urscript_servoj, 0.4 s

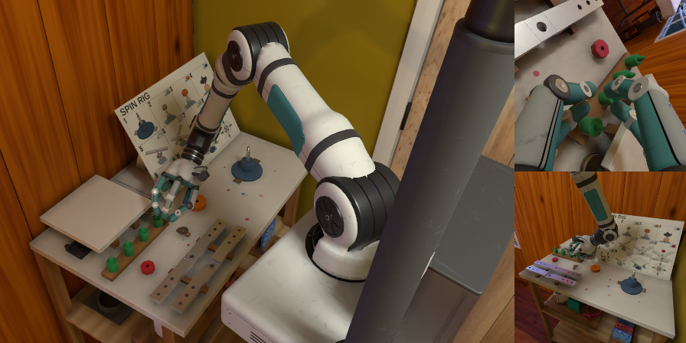R joints 21 66 84 44 74 -63, 552 -13 80, -19 79 -59, 98 22 -2, 90, tips 0 -20 147, 19 -6 147, 12 16 147, -69 95 129, -19 -6 147. Torso joints 781. Base. Camera -114 534 952, 44 -62 -65, -78 -62 7
servoj([0.3734, 1.1457, 1.4625, 0.7615, 1.2937, -1.0985])
rq_move(110)
set_thumb([0.000, -0.020, 0.147])
set_index([0.019, -0.006, 0.147])
set_middle([0.012, 0.016, 0.147])
set_ring([-0.069, 0.095, 0.129])
set_little([-0.019, -0.006, 0.147])
set_torso([0.781])
set_base([0.000, 0.000, 0.0000])

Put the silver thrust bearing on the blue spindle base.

servoj([0.3673, 1.1745, 1.4387, 0.7664, 1.2885, -1.0982])
rq_move(113)
set_index([0.019, -0.006, 0.146])
set_middle([0.012, 0.016, 0.146])
set_ring([-0.069, 0.093, 0.130])
set_little([-0.019, -0.006, 0.146])
set_base([0.000, 0.000, -0.0001])
